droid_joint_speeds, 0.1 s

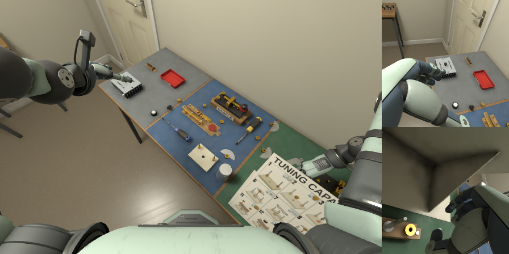R joints 109 31 -45 92 -65 -40 -125, 296 -415 114, 0 0 -100, -27 96 0, 19, tips 14 17 91, 14 61 91, 6 36 63, -9 34 56. L joints 156 51 51 136 63 13 62, 485 197 433, 51 -58 -63, -62 -76 19, 81, tips 13 10 103, 18 -89 104, 3 -89 105, -11 -90 102. Torso joints 831. Base. Head 0 58. Camera 123 0 747, 53 0 -85, 0 -100 0

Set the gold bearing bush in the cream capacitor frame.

[-0.35, 0.10, 0.27, -0.23, 0.12, 0.17, -0.03, 0.76, 0.000, 0.000, 0.000, 0.000, 0.000, 0.000, 0.000, 0.000, 0.000, 0.000, 0.000, 0.000, 0.01, 0.01, 0.00, 0.01, 0.00, 0.00, 0.00, 0.00, 0.000, 0.000, 0.000, 0.000, 0.000, 0.000, 0.000, 0.000, 0.000, 0.000, 0.000, 0.000, 0.000, 0.000, 0.000, 0.00, 0.00, 0.00]
